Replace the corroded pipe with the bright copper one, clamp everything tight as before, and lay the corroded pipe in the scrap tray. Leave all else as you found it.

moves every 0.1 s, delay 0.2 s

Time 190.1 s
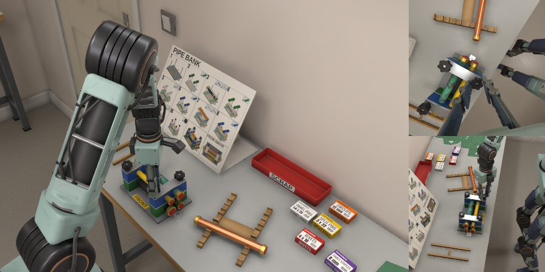C539 R468713457500600500504500400030e470580396

R500500500500443500500
R500500500500443500500
R500500500500442500500
R500500500500447500500
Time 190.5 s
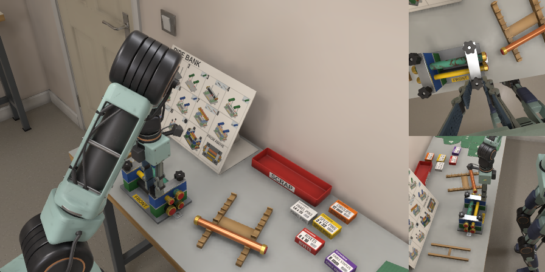C539 R468713457500600500579500439030e479584394

R500500500500467500500
hold
R500500500500498500500
hold
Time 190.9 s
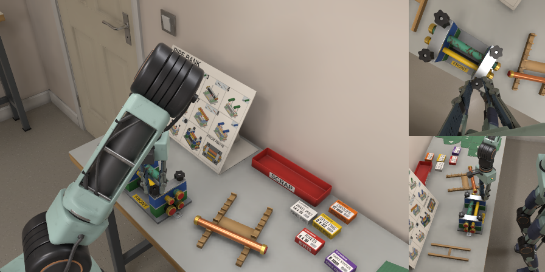C539 R468713457500600500600500496029e487588392

hold
R500500500500502500510
R500500500500508500508
R500500500500527500500
R500500500500546500500
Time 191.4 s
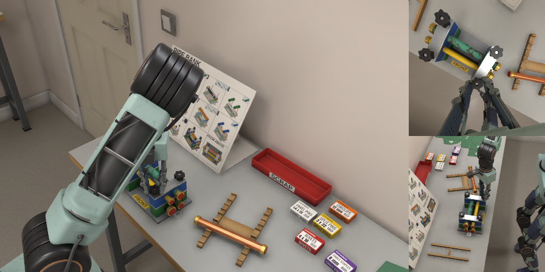C539 R468713457500600500600500494029e487588392

R500500500499555500500
R500500500499557500500
R500500500500557500500
R500500500500557500500
